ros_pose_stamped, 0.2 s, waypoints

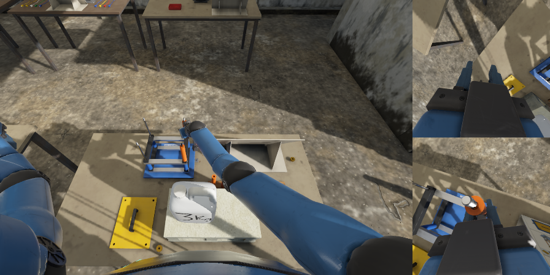R 712 112 195, 57 32 -76, 49 -87 0, 25. L 467 732 411, 5 19 -98, 45 -88 -15, 40. Base. Head 0 54. Camera 103 0 979, 58 0 -81, 0 -100 0
right_pose: {position: {x: 0.7118, y: 0.1116, z: 0.1952}, orientation: {x: -0.907, y: -0.237, z: -0.336, w: 0.089}}
right_gripper: {position: 0.0251}
left_pose: {position: {x: 0.4671, y: 0.7324, z: 0.4115}, orientation: {x: -0.969, y: -0.228, z: -0.046, w: 0.088}}
left_gripper: {position: 0.0401}
base: {forward: 0.0000, left: 0.0000, turn_left: 0.000}
head: {pan: 0.001, tilt: 0.948}

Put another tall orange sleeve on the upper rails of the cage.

right_pose: {position: {x: 0.7111, y: 0.1108, z: 0.1938}, orientation: {x: -0.908, y: -0.237, z: -0.335, w: 0.089}}
right_gripper: {position: 0.0381}
left_pose: {position: {x: 0.4672, y: 0.7324, z: 0.4115}, orientation: {x: -0.969, y: -0.228, z: -0.046, w: 0.088}}
base: {forward: 0.0000, left: -0.0002, turn_left: 0.000}
